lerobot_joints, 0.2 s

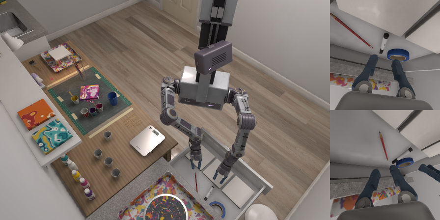R joints 96 -8 57 91 50 35 -9, 420 49 88, 61 18 -77, -29 96 0, 22. L joints 115 8 -3 103 -19 21 -34, 470 198 81, 56 -25 -79, 41 91 1, 32. Torso joints 554. Base. Camera 1087 1 1529, -59 -14 -80, -23 97 0
{"right_j1.pos": 95.7, "right_j2.pos": -7.7, "right_j3.pos": 56.8, "right_j4.pos": 91.5, "right_j5.pos": 50.1, "right_j6.pos": 34.7, "right_j7.pos": -9.4, "right_grip.pos": 31, "left_j1.pos": 115.2, "left_j2.pos": 7.7, "left_j3.pos": -2.5, "left_j4.pos": 103.4, "left_j5.pos": -19.5, "left_j6.pos": 20.7, "left_j7.pos": -34.4, "left_grip.pos": 44, "t1.pos": 554.4, "forward.pos": 0.0, "left.pos": 0.0, "turn_left.pos": 0.0}

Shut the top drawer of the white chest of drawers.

{"right_j1.pos": 104.7, "right_j2.pos": 2.1, "right_j3.pos": 58.3, "right_j4.pos": 105.9, "right_j5.pos": 47.2, "right_j6.pos": 38.5, "right_j7.pos": -13.1, "right_grip.pos": 31, "left_j1.pos": 123.2, "left_j2.pos": 14.6, "left_j3.pos": -10.9, "left_j4.pos": 117.5, "left_j5.pos": -30.4, "left_j6.pos": 23.1, "left_j7.pos": -49.2, "left_grip.pos": 44, "t1.pos": 554.3, "forward.pos": 0.0, "left.pos": 0.0, "turn_left.pos": 0.0}
